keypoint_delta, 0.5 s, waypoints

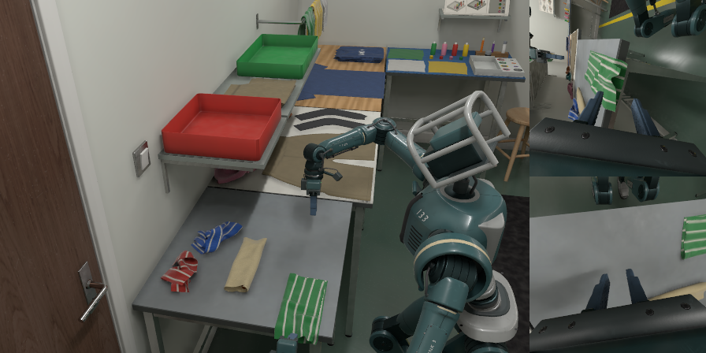R 149 988 1433, -1 97 -24, -15 -24 -96, 30. L 48 1075 904, 21 49 85, -11 87 -47, 50. Base. Camera 1095, -1 51 86, 100 3 0

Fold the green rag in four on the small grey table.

R499500498502499504502501504 L501510514499509495501493504 B500500500
